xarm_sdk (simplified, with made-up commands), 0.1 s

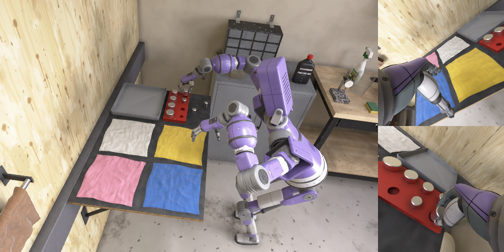R 593 -392 959, 0 0 -100, 100 1 0, 25, tips 15 26 124, 24 66 125, 6 67 125, -10 42 56. L 455 140 1096, 0 0 -100, -100 0 0, 96, tips 15 12 123, 21 -106 124, 4 -106 125, -13 -107 122. Base. Camera 543 1015 1980, 0 -73 -69, -99 -9 9
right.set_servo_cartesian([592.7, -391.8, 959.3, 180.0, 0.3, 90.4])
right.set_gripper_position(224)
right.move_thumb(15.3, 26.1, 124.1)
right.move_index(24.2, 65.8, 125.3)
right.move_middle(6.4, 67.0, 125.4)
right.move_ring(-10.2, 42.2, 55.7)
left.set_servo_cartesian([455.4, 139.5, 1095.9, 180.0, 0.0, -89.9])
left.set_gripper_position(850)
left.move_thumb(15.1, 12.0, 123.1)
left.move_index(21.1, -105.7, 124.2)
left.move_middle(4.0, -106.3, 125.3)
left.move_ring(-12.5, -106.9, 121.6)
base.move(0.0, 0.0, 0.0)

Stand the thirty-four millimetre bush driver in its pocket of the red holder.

right.set_servo_cartesian([592.7, -391.7, 957.8, 180.0, 0.0, 90.2])
right.set_gripper_position(94)
right.move_thumb(18.1, 53.4, 114.5)
right.move_index(21.8, 52.0, 120.4)
right.move_middle(5.8, 51.9, 119.4)
right.move_ring(-10.2, 41.8, 56.3)
left.set_servo_cartesian([455.3, 139.6, 1096.0, 180.0, 0.0, -89.9])
base.move(0.0, -0.1, 0.0)
